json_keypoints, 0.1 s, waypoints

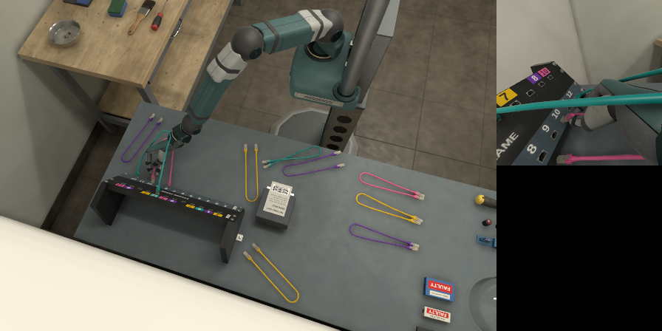R 545 611 911, -2 82 -57, 100 2 -1, 0, tips 15 38 125, 16 57 126, 6 43 73. Base. Camera 13 930 2090, 16 -35 -93, -95 -29 -5
{"arm": {"points": [548.1, 512.0, 978.8, 535.5, 610.7, 910.9, 555.5, 611.0, 910.6], "thumb": [14.8, 38.2, 124.7], "index": [15.9, 57.0, 125.5], "middle": [6.2, 43.4, 73.0]}, "base": [0.0, 0.0, 0.000]}

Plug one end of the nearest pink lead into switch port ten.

{"arm": {"points": [548.5, 513.8, 978.0, 535.0, 611.9, 909.4, 555.0, 612.3, 909.0], "thumb": [15.8, 47.4, 122.2], "index": [16.8, 49.2, 123.3], "middle": [6.2, 43.4, 70.1]}, "base": [0.0, 0.0, 0.001]}
